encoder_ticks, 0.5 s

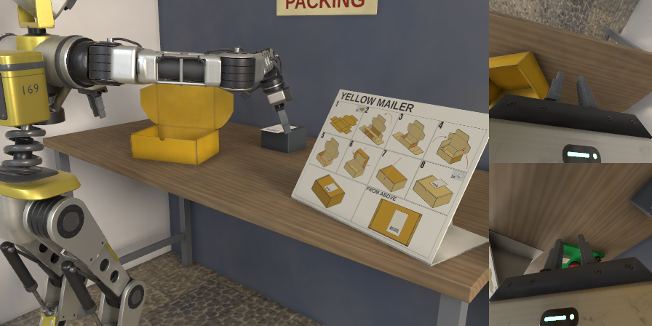R joints 81 72 -81 89 69 -86 80, 479 -491 129, 17 -28 -95, 89 46 3, 29. L joints 91 49 -90 132 80 -85 68, 359 138 139, 20 -6 -98, 27 96 0, 26. Torso joints 386. Base. Camera -802 -1037 438, 84 45 -29, 47 -88 -1
2965,2863,1131,3060,2829,1075,2963,29,3084,2604,1019,3545,2956,1081,2817,26,386,0,0,2048

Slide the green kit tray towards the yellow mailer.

2952,2769,1108,2687,2847,1093,3030,29,3084,2603,1018,3543,2955,1080,2818,26,386,0,0,2048
